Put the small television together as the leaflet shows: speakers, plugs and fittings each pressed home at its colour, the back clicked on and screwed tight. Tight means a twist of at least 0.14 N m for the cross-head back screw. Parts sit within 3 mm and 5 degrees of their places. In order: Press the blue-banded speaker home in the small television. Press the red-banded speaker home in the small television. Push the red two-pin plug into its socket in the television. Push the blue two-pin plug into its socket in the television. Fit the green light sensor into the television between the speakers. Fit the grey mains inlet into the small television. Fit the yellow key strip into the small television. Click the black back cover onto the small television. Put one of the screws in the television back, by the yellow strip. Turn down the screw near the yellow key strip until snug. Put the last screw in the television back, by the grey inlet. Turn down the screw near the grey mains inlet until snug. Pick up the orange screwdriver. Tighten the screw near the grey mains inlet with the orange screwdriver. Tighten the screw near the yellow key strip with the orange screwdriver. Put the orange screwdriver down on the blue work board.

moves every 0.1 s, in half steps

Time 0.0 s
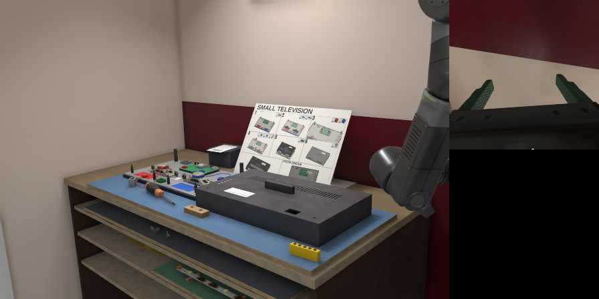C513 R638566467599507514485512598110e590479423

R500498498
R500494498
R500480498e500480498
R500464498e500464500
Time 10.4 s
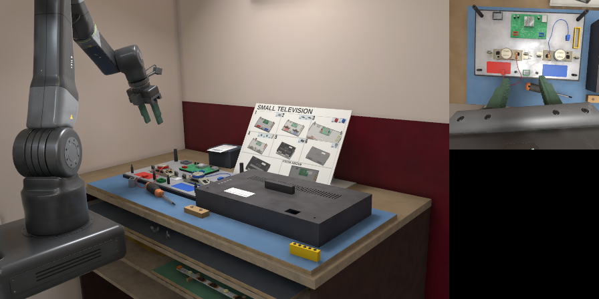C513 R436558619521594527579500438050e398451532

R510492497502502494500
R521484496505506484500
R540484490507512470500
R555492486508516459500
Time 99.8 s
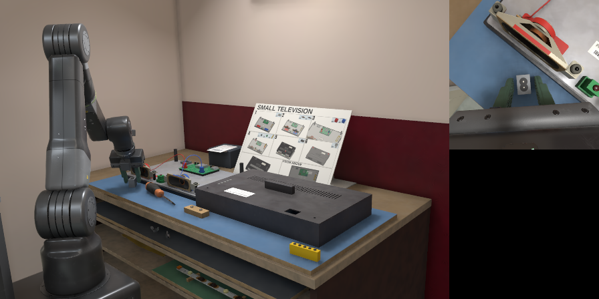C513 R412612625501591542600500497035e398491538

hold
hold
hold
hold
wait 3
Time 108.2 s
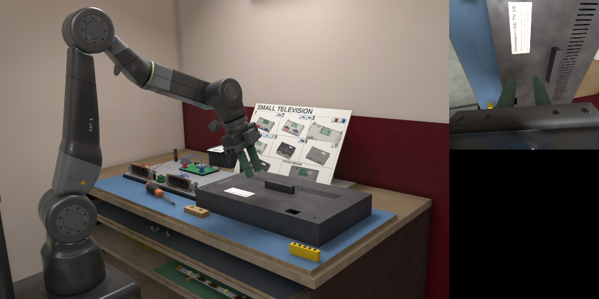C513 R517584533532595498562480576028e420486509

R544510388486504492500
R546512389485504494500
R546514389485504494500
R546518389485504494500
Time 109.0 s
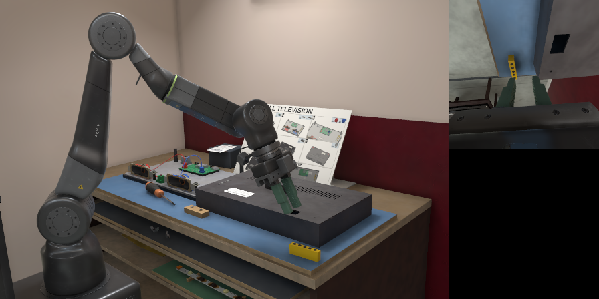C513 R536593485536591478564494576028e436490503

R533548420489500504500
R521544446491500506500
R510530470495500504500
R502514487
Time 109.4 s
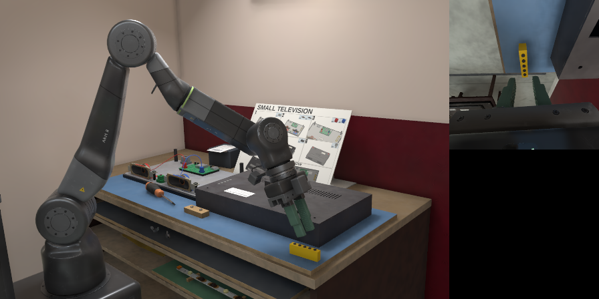C513 R540602475533591473564499577028e447494500

hold
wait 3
R499498502
R498498503
R496500505
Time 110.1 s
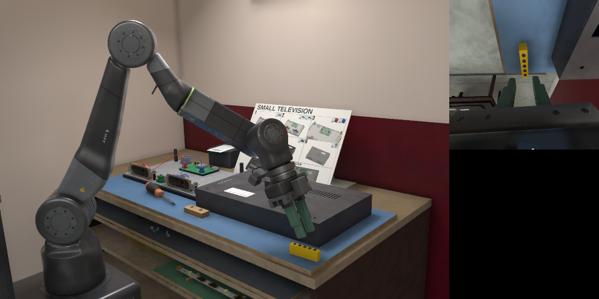C513 R540602475533591473564499577028e447494500

hold
R499498502
hold
R497500500
R496510502
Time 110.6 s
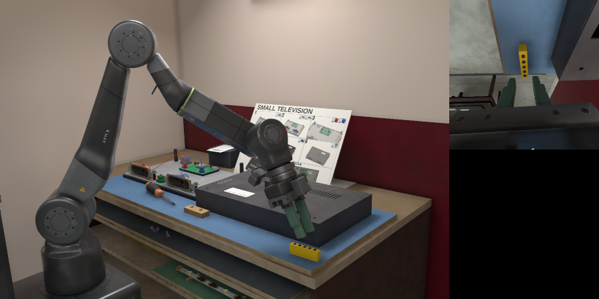C513 R540603475533591473564499577028e447494500

R498522503499502502500
R499534504
R498540503500502500500
R496534502500502500500
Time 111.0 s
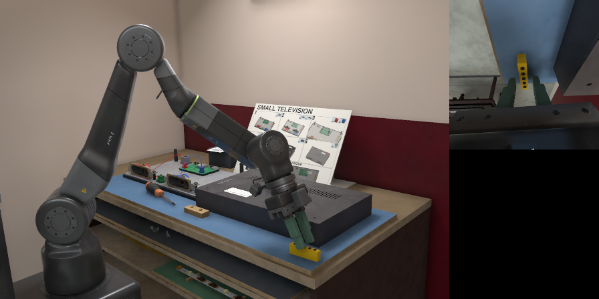C513 R540610476532591472565500576028e452497501

R496522502
hold
hold
hold
R498500499500500500471
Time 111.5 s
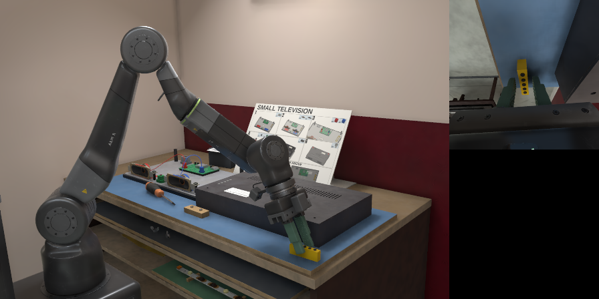C513 R540612476532591472566500576028e454498501

hold
hold
hold
hold
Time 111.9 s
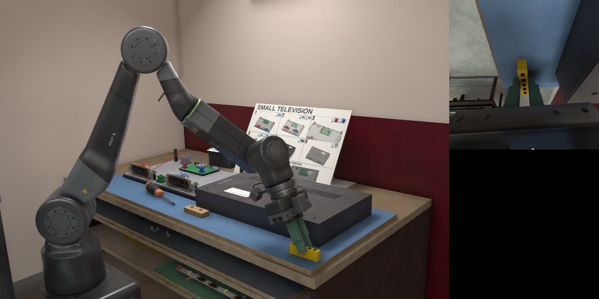C513 R540612476531591472566500575013e454498501

hold
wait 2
R499488502
R496474505500498497500
R494450518499494494500
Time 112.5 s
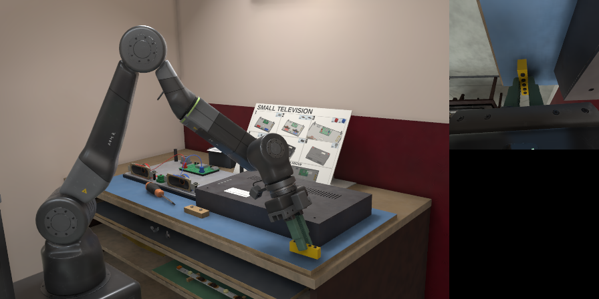C513 R540610476532591472565500576012e452497501

R490432537500490493500
R481426566503480492500
R473432590502470494500
R467446608501464496500
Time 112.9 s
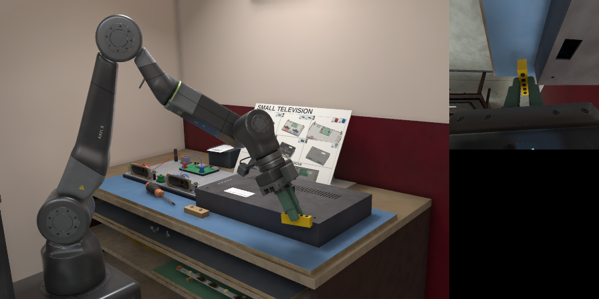C513 R536595490540589478553496585012e438490503

R466460619501462496500
R464470625502460497500
R461476626501458498500
R461482626500456500500
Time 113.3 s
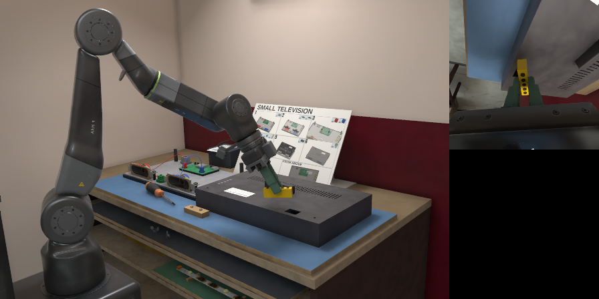C513 R528588516547588491526496596012e425487507

R461488628500456500500
R461492628500458500500
R458494629502458501500
R458498629502458501500
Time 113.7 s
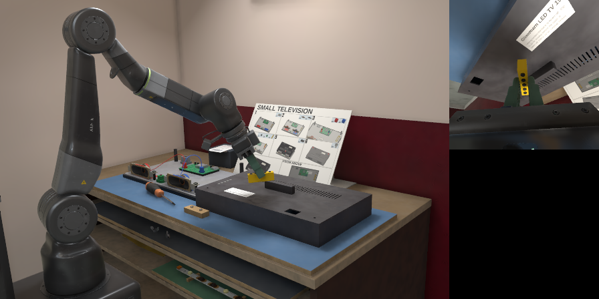C513 R520586544548588506494496600012e420486510

R460502627500458500500
R460506627500458500500
R457510628499460502500
R458514626499462502500
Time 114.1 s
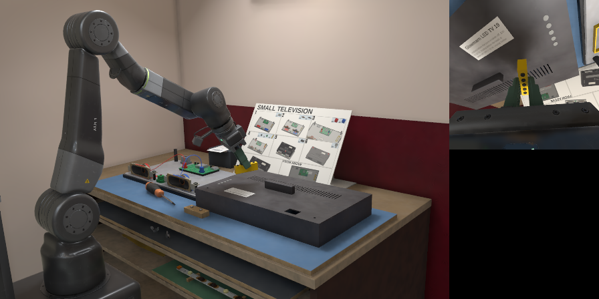C513 R511587571544588519465497594012e420487517

R458518626500462500500
R459526624500462500500
R461534618497464500500
R465548606495470504500
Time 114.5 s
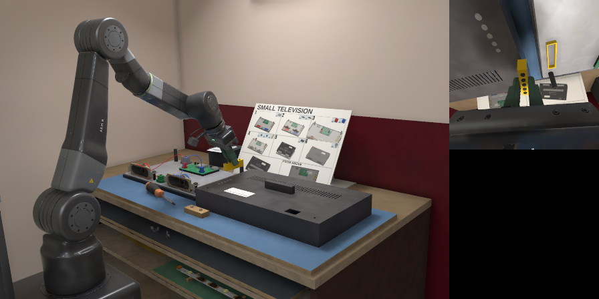C513 R502592598537588529441499580012e423491529

R468558589495476504500
R478552559495484504500
R489538532496490502500
R494518511499496502500
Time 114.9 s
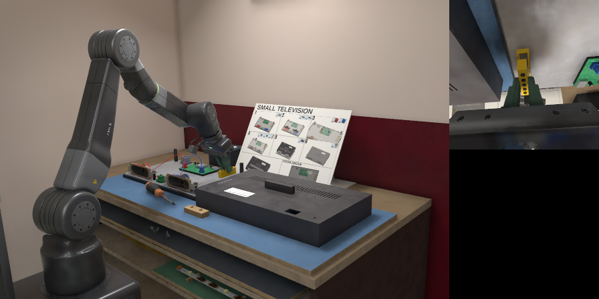C513 R498603612531590529431501572012e427496541

hold
R498498499
hold
hold
hold
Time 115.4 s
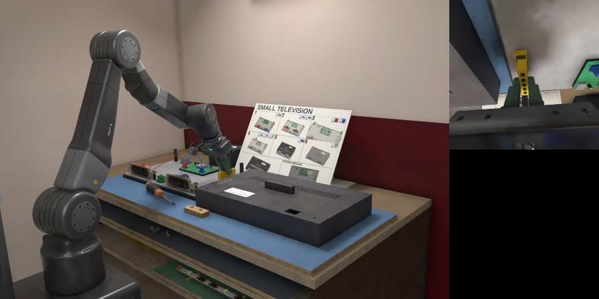C513 R497604612531591529430500572012e427497541

R501498496
hold
hold
hold
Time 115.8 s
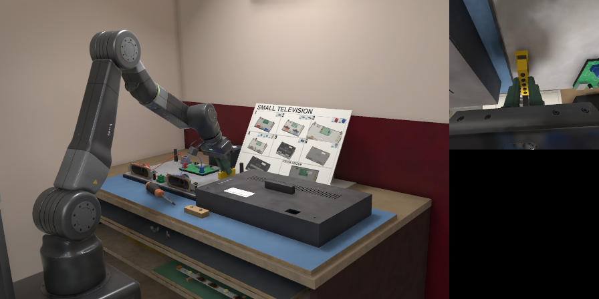C513 R497604612531591529430500572012e427497541

R500502497
R500504497
R500508497499500502500
R498514499
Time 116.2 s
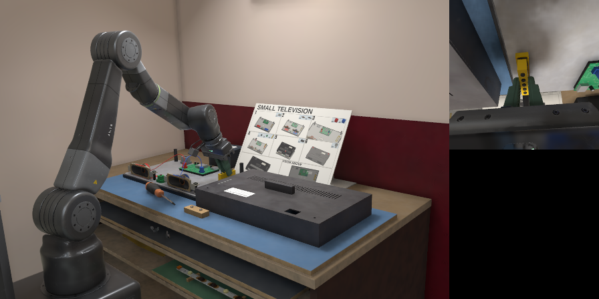C513 R497606612530591529430500572012e428497542

R498518499
R498518499
R500514497
R500510497
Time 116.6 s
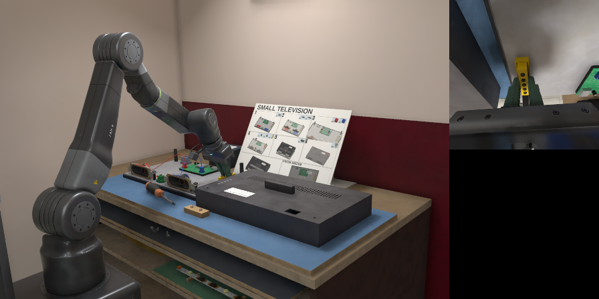C513 R497608612530591529430500572012e429498543

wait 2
R500508497
R500506497
R500502497
R500500497499500502510
R500500497500500500508
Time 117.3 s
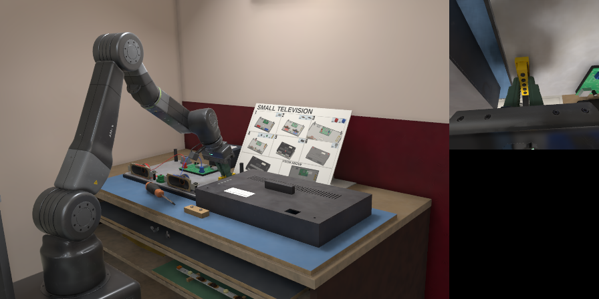C513 R497608612530591529430500572012e429498543

R500500497500500500500
hold
hold
hold
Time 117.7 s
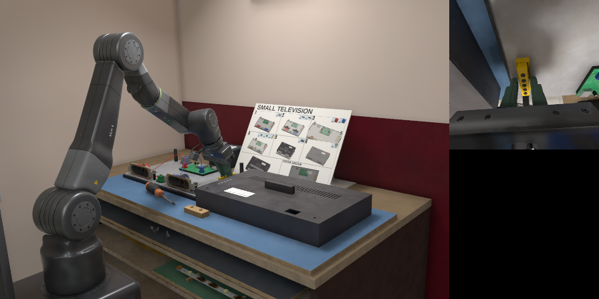C513 R498609612530591529430500572020e429498543

R498494499
R498486499
R500472497
R504450491503506500500
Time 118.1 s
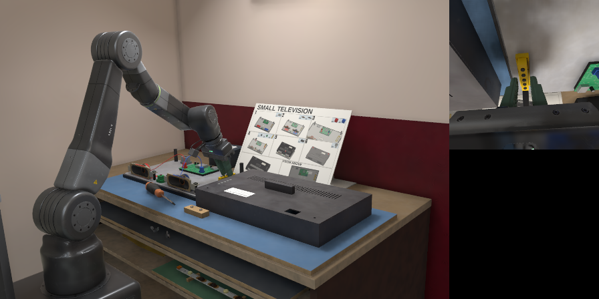C513 R498604612530591529431500572020e428497542

R513432480503514500500
R526424459504526501500
R540430440506540502500
R549444422505552504500
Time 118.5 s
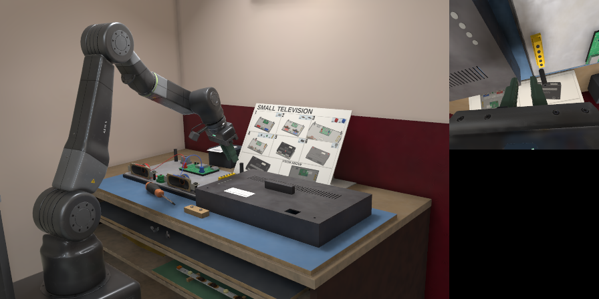C513 R504589602535590525450496586020e425493533

R556458409502560507500
R558468403501566506500
R559476402499570504511
R558482399499572504500
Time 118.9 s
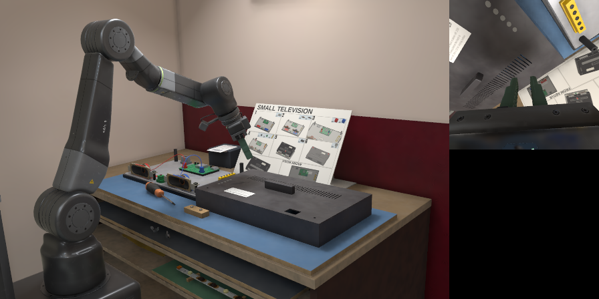C513 R517583581539592506498494600020e427491527

R558490399499572502500
R557496398496572499500
R556504399494572498500
R552516407494568498500
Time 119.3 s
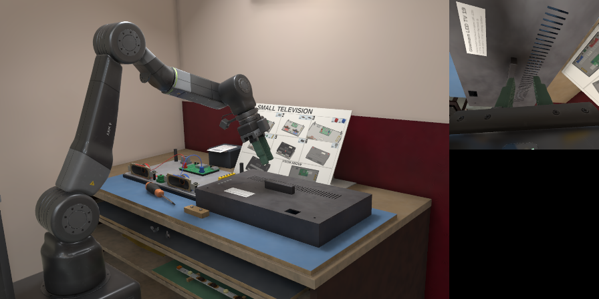C513 R529583559536592484549496587031e434493526

R544526418493558500500
R528526443493540500500
R514522468494524501500
R505510486
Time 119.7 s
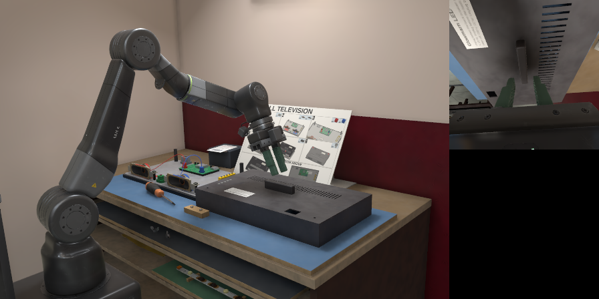C513 R535588549530591471570499571031e442497528

R501502496498502499500
R498498499498500499500
hold
R497502500
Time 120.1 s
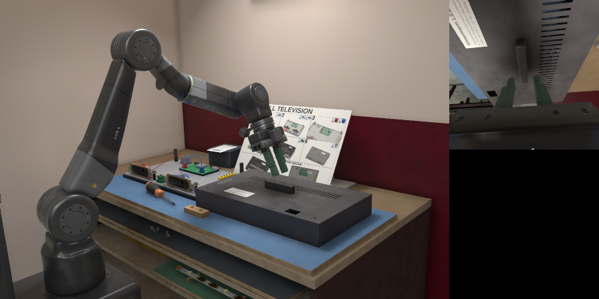C513 R535588548530591470571500571031e443497528

R497512500
R497526500
R496540502
R496546502
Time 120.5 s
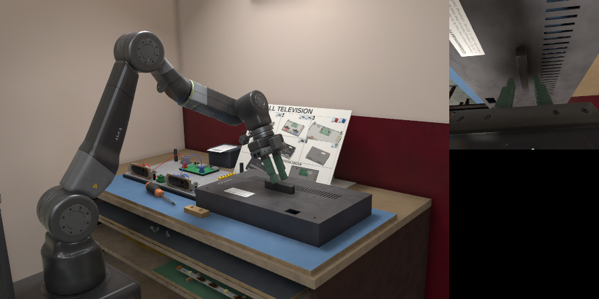C513 R535595549530591470571500571031e445499530

R497536500
R498522499
R498510499
R498502499
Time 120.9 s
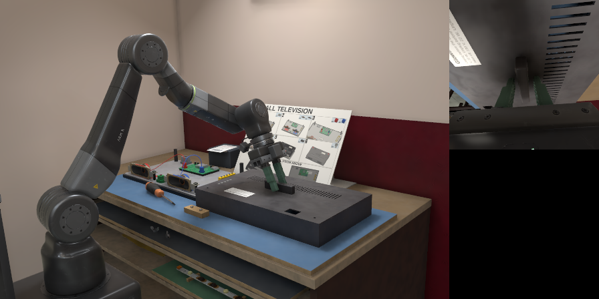C513 R535600549530591470571500571031e446500531

hold
R498498499500500500468
hold
hold
hold
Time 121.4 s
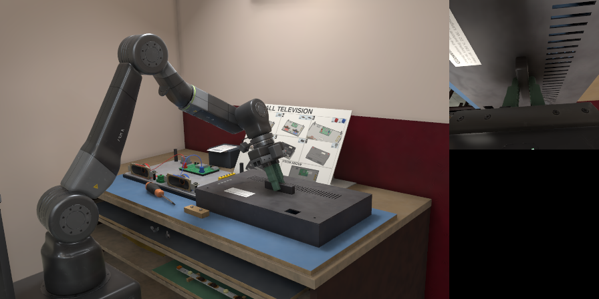C513 R535600549530591470571500571015e447500531

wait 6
R497498500
hold
hold
R497492500
R497482500
R497466500
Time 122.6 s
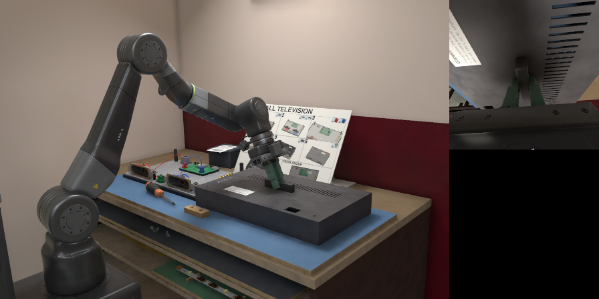C513 R535598549529591470571500571015e446500531

R493452500
R487436500
R480424503
R465420506
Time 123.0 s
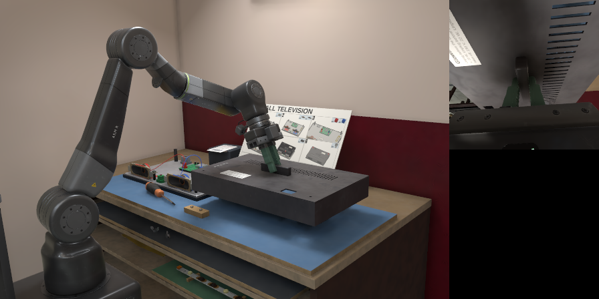C513 R532584549529591470571500571015e441496528

R449422512498504499500
R434434525498516499500
R423454542500528500500
R424476555500540500500
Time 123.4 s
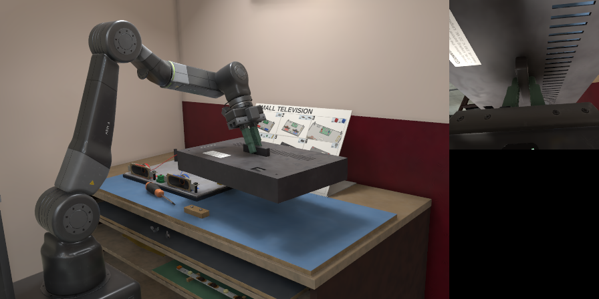C513 R519573555526591466579500562015e431492526

R428490559500550500500
R438496556500556500500
R446498549500556500500
R451500546500556500500
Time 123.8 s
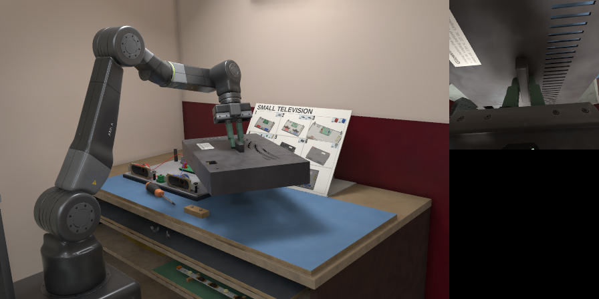C513 R504571568508590458598500520015e431495534

R454500545500558500500
R455498544500558500500
R456500542500556500500
R457500540500556500500
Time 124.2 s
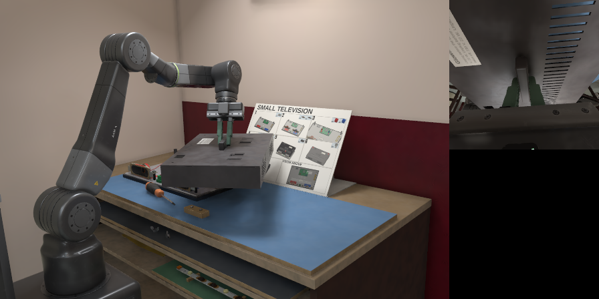C513 R495572577489590459597500475015e434498540

R458500539500558500500
R460498540500558500500
R460498540500556500500
R460500540500556500500
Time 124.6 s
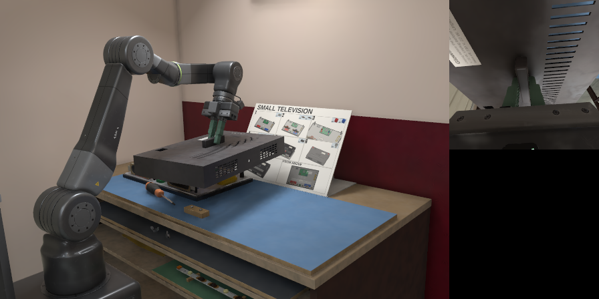C513 R486572586473591467577500436015e435500543

R461498538500558500500
R463498540500558500500
R462498541500556500500
R460498543500556500500
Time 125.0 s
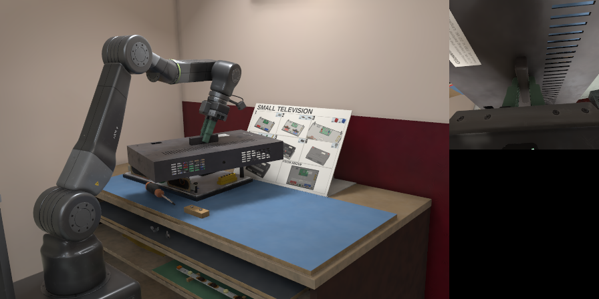C513 R478572595462591482542500409015e434500543

R462498544502558501500
R463498542502558501500
R465498544500556500500
R462498547500556500500
